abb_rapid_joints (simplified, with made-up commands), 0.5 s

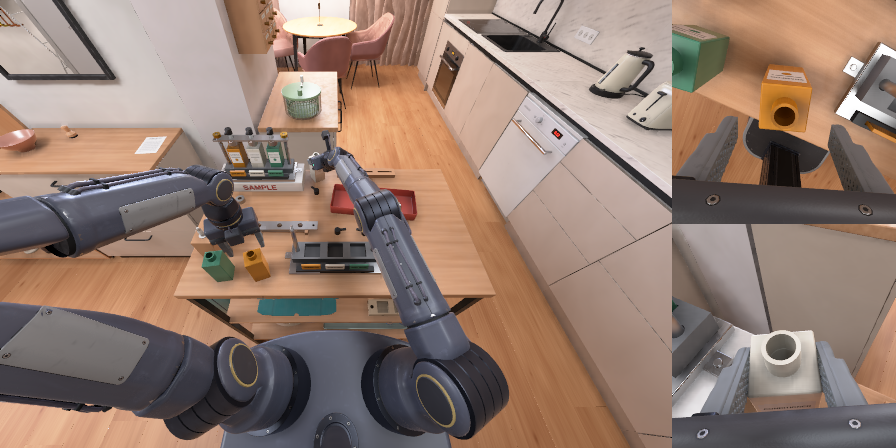R joints -21 86 -29 24 47 24 -44, 831 84 99, 72 45 -53, 52 -85 0, 49. L joints 26 8 31 116 -28 62 -139, 364 243 165, 0 0 -100, 37 -93 0, 72. Torso joints 577. Base. Head 0 53. Camera 48 1 683, 61 0 -80, 0 -100 0
T_ROB_R: MoveAbsJ [-21.3,86.3,-28.7,24.3,47.1,24.1,-43.8], v10, fine, tool0;
T_ROB_R: g_MoveTo 48.7;
T_ROB_L: MoveAbsJ [25.8,7.9,31.4,116.3,-27.6,61.8,-138.8], v10, fine, tool0;
T_ROB_L: g_MoveTo 72.0;
Set_torso [577.3];
Set_base [0.0,0.0,0.0];
Set_head [0.0,52.6];

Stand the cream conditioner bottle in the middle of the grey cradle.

T_ROB_R: MoveAbsJ [-29.6,84.4,-45.9,34.1,65.3,21.7,-43.6], v150, fine, tool0;
T_ROB_R: g_MoveTo 43.9;
T_ROB_L: MoveAbsJ [25.8,7.7,31.4,116.4,-27.5,61.7,-138.9], v10, fine, tool0;
Set_head [0.1,52.6];
